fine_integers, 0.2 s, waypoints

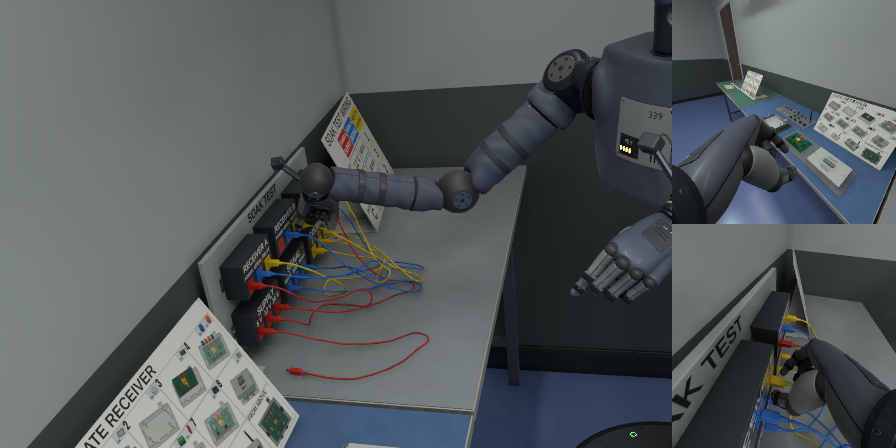R 569 -604 177, 33 -40 -85, -79 -61 -2, 14, tips 15 27 125, 15 67 125, 6 44 71, -10 41 62, -22 40 58. L 534 277 384, 41 -52 -75, -89 -40 -21, 11, tips 15 -28 124, 15 -65 126, 6 -43 74, -10 -40 66, -22 -39 59. Base. Camera 1181 953 953, -37 -82 -43, -87 47 -15
56874,-60411,17694,25302,-12600,7201,1358,1486,2708,12452,1525,6716,12509,602,4415,7110,-1009,4115,6231,-2188,3956,5760,53353,27684,38448,22572,-15841,10075,1076,1481,-2824,12416,1535,-6472,12567,619,-4329,7402,-957,-3984,6573,-2166,-3938,5936,0,0,0

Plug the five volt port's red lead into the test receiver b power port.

56803,-60363,17877,25302,-12598,7200,1345,1510,2719,12462,1486,6713,12481,624,4441,7251,-1009,4115,6431,-2187,4001,5759,53345,27695,38447,22572,-15841,10076,1085,1512,-2780,12419,1523,-6446,12563,612,-4338,7422,-959,-3976,6572,-2154,-3939,5944,0,-11,-2
